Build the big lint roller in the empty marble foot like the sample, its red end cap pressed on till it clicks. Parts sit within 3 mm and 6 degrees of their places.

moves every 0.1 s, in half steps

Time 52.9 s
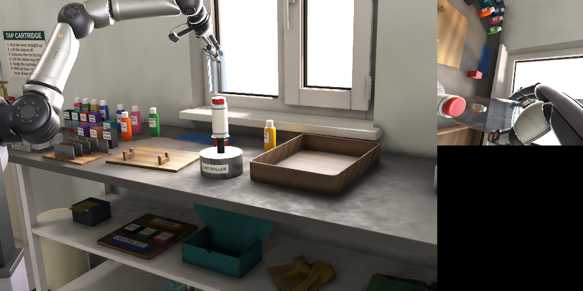C516 R496543615549587508484500599048t512508605i518568606m503568606r489563602e408511582

R499534498
R499532498
R497532499
R497534499
R497538499
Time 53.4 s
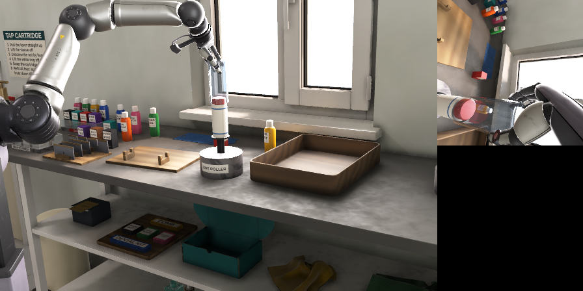C516 R496551615548588507484500599048t512508605i517568606m504568606r489563602e408512584

R498550501
R497566499e505506504
R497578499
R497582499
R497574499
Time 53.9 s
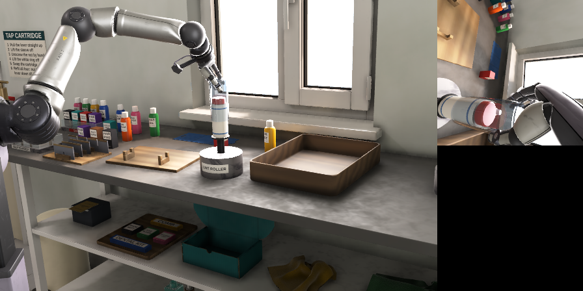C516 R496565615548588507484500599048t512508605i517568606m504568606r489563602e409513585

R497564499
R497546499
R497532499
R497516499
hold
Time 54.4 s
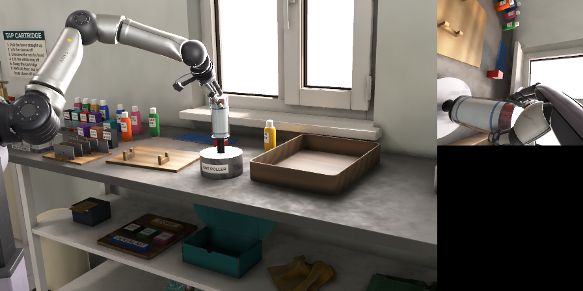C516 R496576615548588507484500599048t512508605i517568606m504568606r489563602e411515586

Rt501518498i499489498m500494498r501499500
hold
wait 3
Rt501514499i500492499m500495499r500499500
Rt500505500i500497500m500498500
Rt500499500i500501500m500501500r500501500
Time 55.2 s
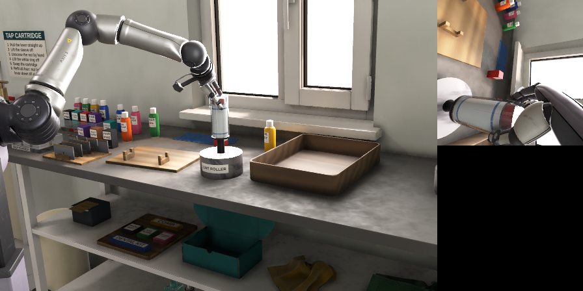C516 R496576615548588507484500599049t512507605i517568605m503568605r490564602e411515587

Rt500498500i500502500m500502500r500503500
Rt500497500i500503500m500504500r500504500
Rt500496500i500504500m500505500r500505500
Rt500489500i500513500m500513500r500517500
Rt500489500i500514500m500514500r500516500
Rr500513500
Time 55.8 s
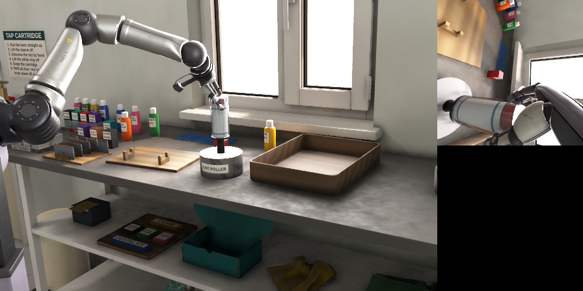C516 R496576615548588507484500599072t512496605i517581605m503580605r490579603e411515587

Rr500507499
R497496499t501499500r500504500
R489480497
R474460495
R451440492
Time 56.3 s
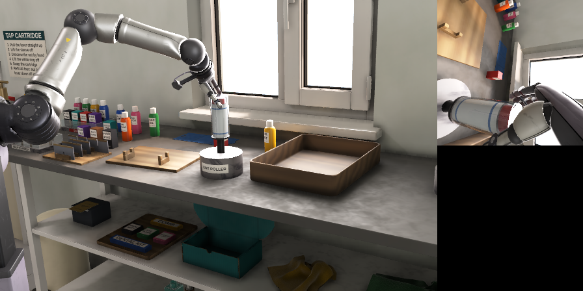C516 R495573615548588507484500599080t513493604i517585605m503585605r490586602e409514586

R431430490
R415434486
R406446484
R417462487
R435474490
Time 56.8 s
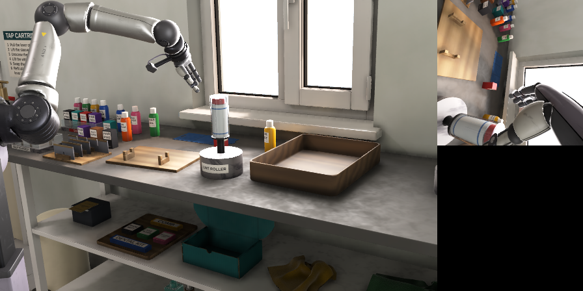C516 R478561612548587508484500599080t513493604i517585605m503585605r490586602e391508585

R464486494
hold
hold
hold
hold
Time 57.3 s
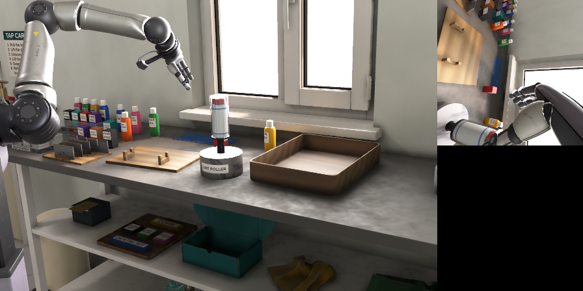C516 R474559611548588507484500599080t513493604i517585605m503585605r490586602e386508584

hold
hold
hold
hold
hold
